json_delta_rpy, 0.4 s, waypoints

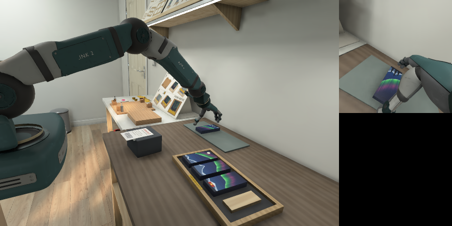R 781 224 56, 3 24 -97, 100 -3 3, 96, tips 15 -22 117, 21 117 118, 5 116 119. Base. Camera 206 -468 381, 44 85 -30, 89 -45 3

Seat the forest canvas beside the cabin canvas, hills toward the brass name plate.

{"arm": {"position": {"x": 4.3, "y": -0.3, "z": -0.5}, "rotation": {"roll": -0.1, "pitch": -0.2, "yaw": -0.2}, "thumb": {"thumb_x": 0.0, "thumb_y": -3.0, "thumb_z": -1.0}, "index": {"index_x": 0.0, "index_y": 2.0, "index_z": -2.0}, "middle": {"middle_x": 0.0, "middle_y": 3.0, "middle_z": -2.0}}, "base": {"forward": -0.2, "left": 0.0, "turn_left": 0.0}}
